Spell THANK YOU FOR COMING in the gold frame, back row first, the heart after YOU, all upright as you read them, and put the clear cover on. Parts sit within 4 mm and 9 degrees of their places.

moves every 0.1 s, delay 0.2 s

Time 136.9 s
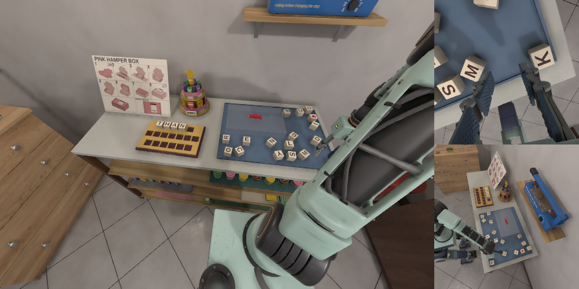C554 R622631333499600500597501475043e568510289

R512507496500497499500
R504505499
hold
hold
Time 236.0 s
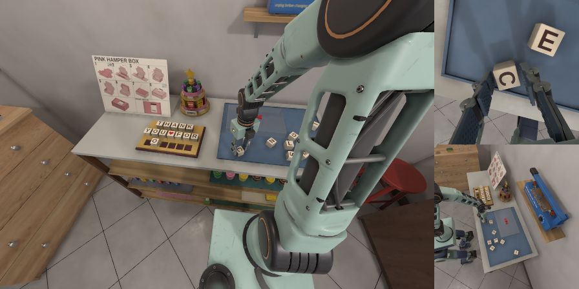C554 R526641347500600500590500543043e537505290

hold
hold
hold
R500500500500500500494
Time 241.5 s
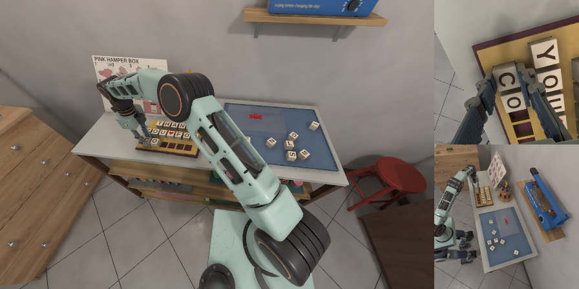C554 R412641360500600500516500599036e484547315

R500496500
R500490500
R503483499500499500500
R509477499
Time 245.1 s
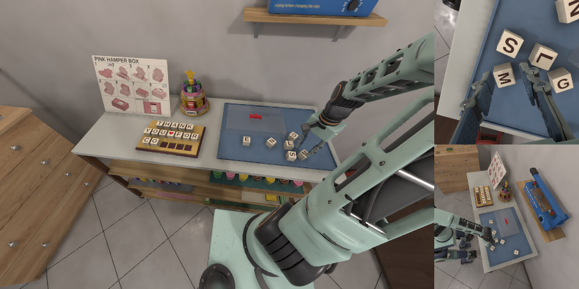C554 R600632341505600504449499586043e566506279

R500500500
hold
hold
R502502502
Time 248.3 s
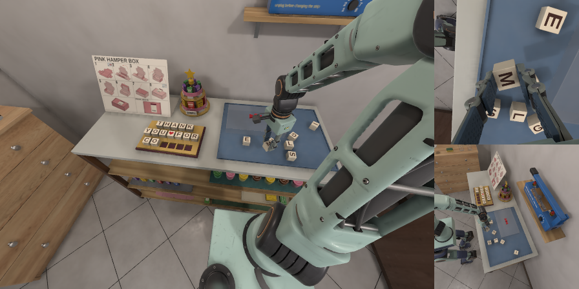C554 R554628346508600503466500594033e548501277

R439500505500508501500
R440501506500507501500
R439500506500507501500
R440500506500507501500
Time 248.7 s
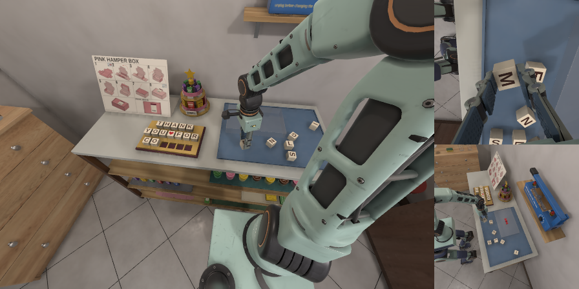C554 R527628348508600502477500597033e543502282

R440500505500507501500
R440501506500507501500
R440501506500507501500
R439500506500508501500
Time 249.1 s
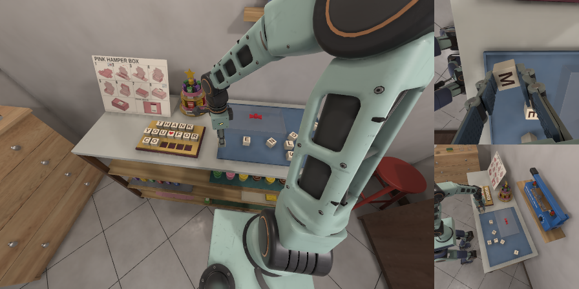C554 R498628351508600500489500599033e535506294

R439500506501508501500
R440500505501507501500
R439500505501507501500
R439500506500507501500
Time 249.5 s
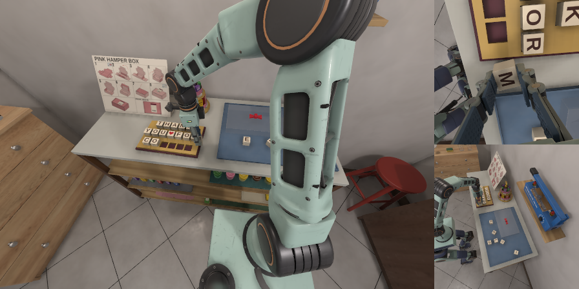C554 R475629353508600500499500600033e526511301

R439500506500507501500
R442500506501507500500
R448502505501506500500
R460507503501504501500
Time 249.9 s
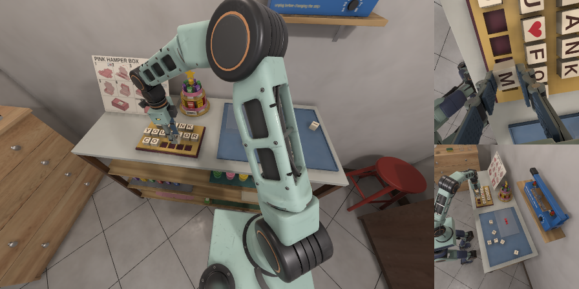C554 R445628355508600499511500599033e507524311

R474512503501503501500
R488513501
R496510501
R500505500500500501500
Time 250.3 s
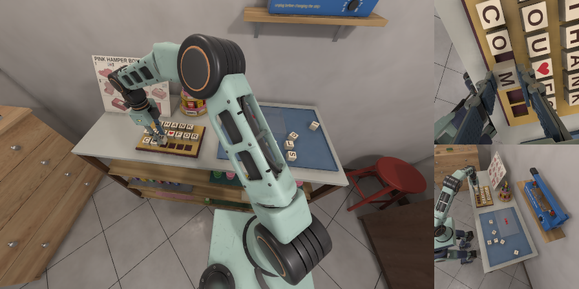C554 R433632356508600499516500599033e498531313

R501502500
hold
hold
hold
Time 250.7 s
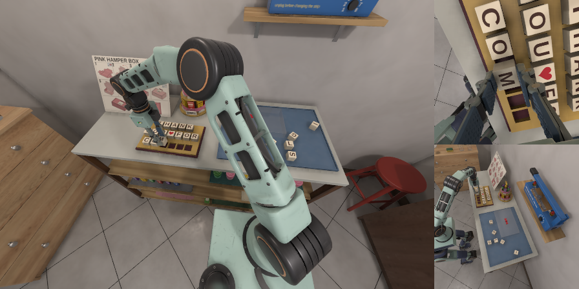C554 R433634356507600499516500599033e498533314

hold
hold
R500500499
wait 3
R500501500
R500504501
R500505501
R499505501
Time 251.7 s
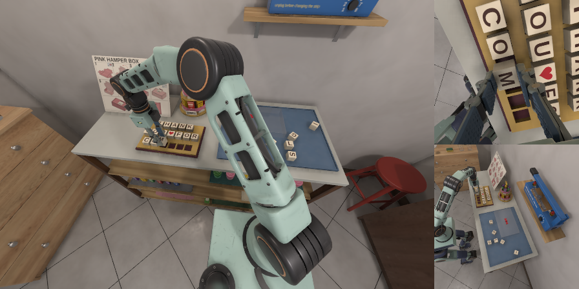C554 R432634356507600499516500599033e498532314

R500505500
R500505500
R500504500
R500504500
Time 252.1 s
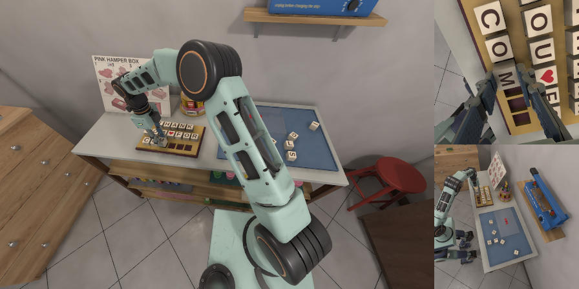C554 R432637356507600499516500599033e497534314

R500505500
R500505500
R500504500
R500504500
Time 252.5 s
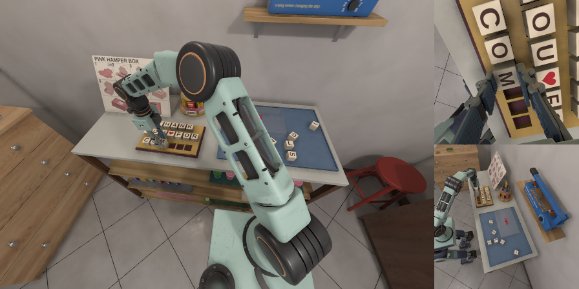C554 R432639356507600499516500599033e497534315

R500504500
hold
hold
R500501500500500500510
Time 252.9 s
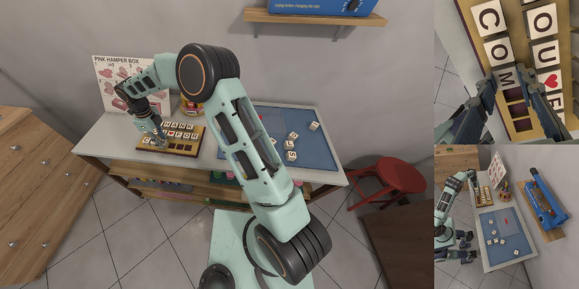C554 R432640356507600499516500599033e496535315

hold
hold
hold
R501498500
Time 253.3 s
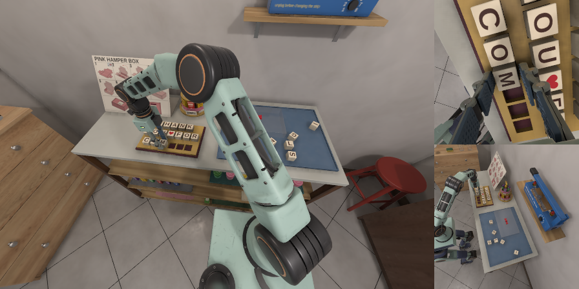C554 R432641356507600499516500599043e496535315

R501493500
R503483501500501500500
R508470502500503500500
R520467503500506500500
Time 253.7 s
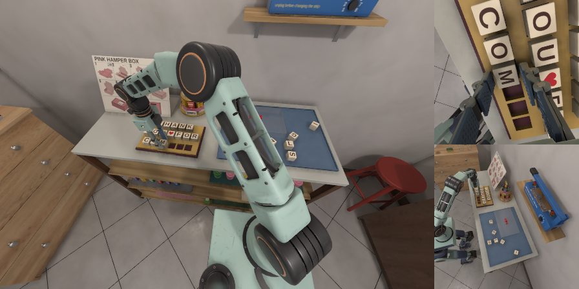C554 R433637356507600499517500599043e498533314

R537476505500511500500
R550488508500515500500
R558495510500518501500
R560499510500518501500
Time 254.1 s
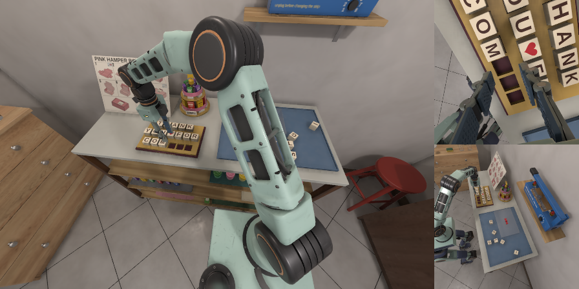C554 R447627359506600499531499595043e508523310

R563500510499519500500
R561500509499519500500
R561500509500519500500
R563500510500519500500
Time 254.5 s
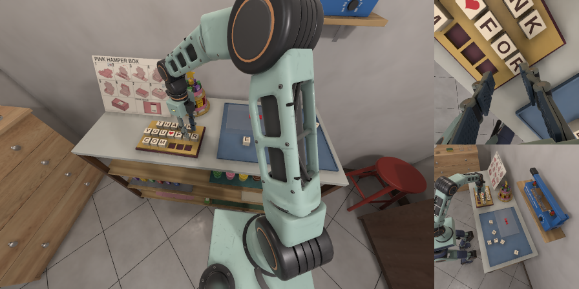C554 R474626363504600497557500582043e521515306

R562500510500519500500
R561500510500518500500
R562499510501518499500
R561500509501519499500
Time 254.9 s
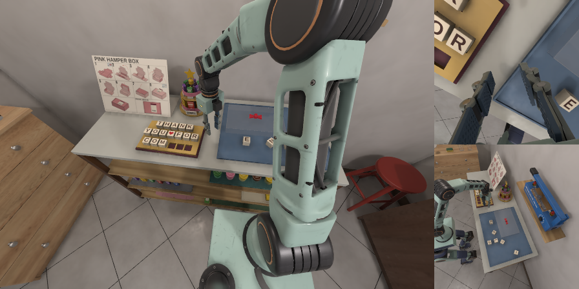C554 R501626368502600496578501563043e532511302

R561500509500519500500
R561500510500518500500
R562500511501518500500e521502502
R562500510501519500500e522503503
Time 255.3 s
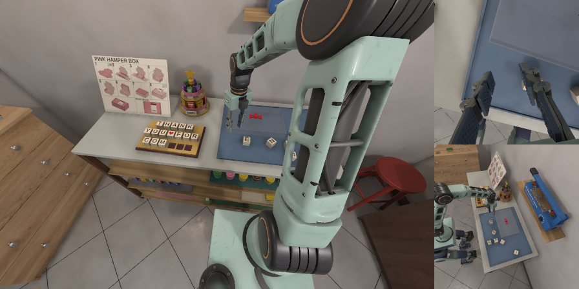C554 R528626372501600497592500539043e540510301

R563500510501519499500
R562500510500519499500
R561500510500519499500
R562500510501519500500
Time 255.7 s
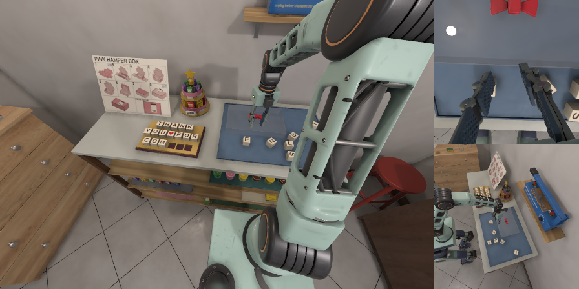C554 R555626377500600497599500511043e549512303

R561500510501518500500
R562500509501519499500
R562501510501519499500
R560500510501518499500
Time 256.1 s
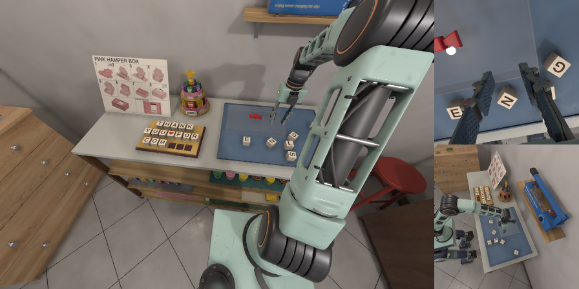C554 R582626381499600498598500482043e558518307

R561500510501518499500
R562500510501519499500
R563501510501519499500
R560506510501518499500
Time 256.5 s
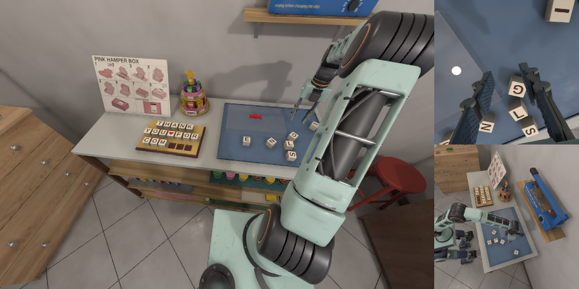C554 R609626385499600499590500456043e569527314

R552514508501516499500
R539517507501512499500
R524515504501507499500
R511509502501503499500
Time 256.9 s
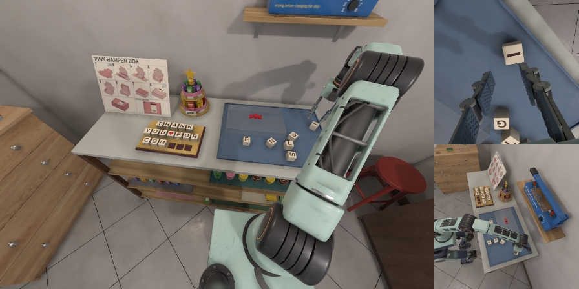C554 R629630389499600499578500437043e579540319

R503504501
R500501501
hold
hold
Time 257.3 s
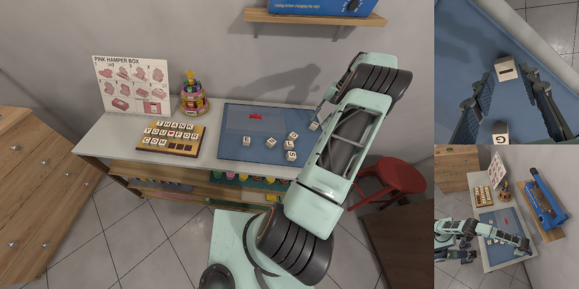C554 R634634390500600500575500434043e583546320

R500505501
R500510501500501500500
R500514501
R500514500
R499512500
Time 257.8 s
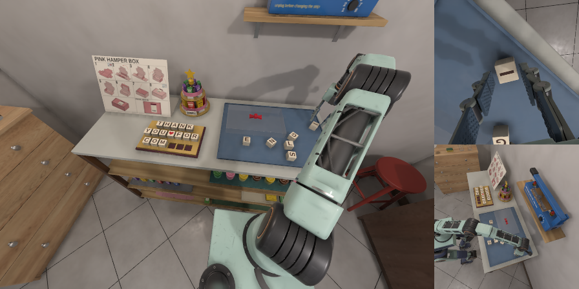C554 R634636390500600500574500433043e583547321

R500509500
R500506500
R500503500500500500485
R500501500
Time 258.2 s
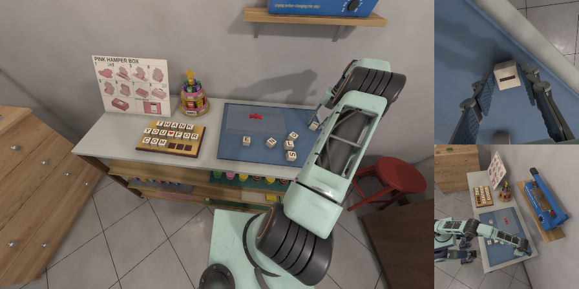C554 R634641390500600500574500433043e583549322

hold
hold
hold
hold
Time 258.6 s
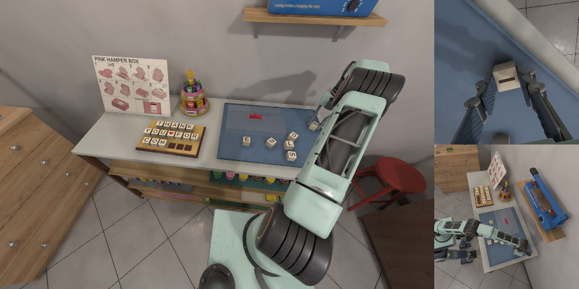C554 R634642390500600500574500433033e583549322

R500499500500500500494
R500495500
R500488500
R499476500
R495468499
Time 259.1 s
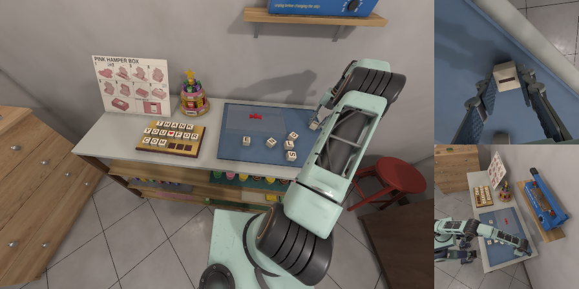C554 R634639390500600500574500433033e583548321

R484472497500502500500
R471483495500505500500
R456492493499507500500
R446497491499508500500
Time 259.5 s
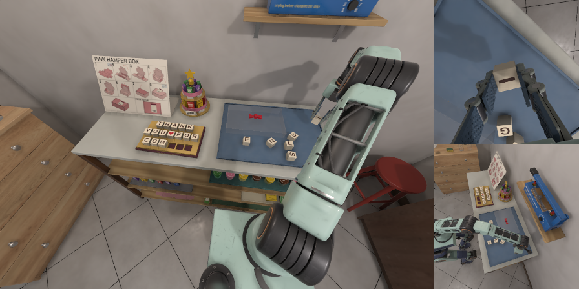C554 R627628389500600501572500430033e577538318

R442499489500508500500
R440499489500509500500
R439500489499509501500
R440501490499509501500
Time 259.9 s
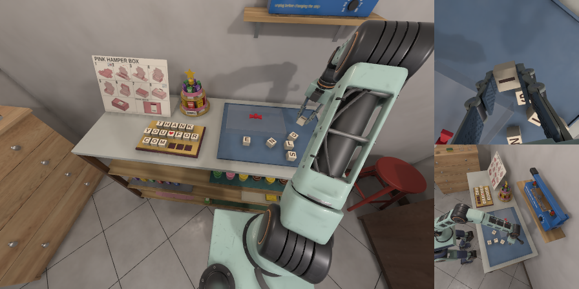C554 R603628384501600501562500422033e562524313

R441500489500509501500
R441499489500509501500
R441500490499509501500
R441500490499509500500
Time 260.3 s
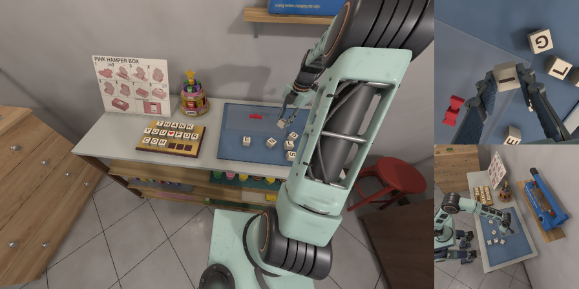C554 R576628379500600501551501414033e549515307

R441500490500508500500
R440500489500508501500
R441500490500509501500
R441500490500509501500
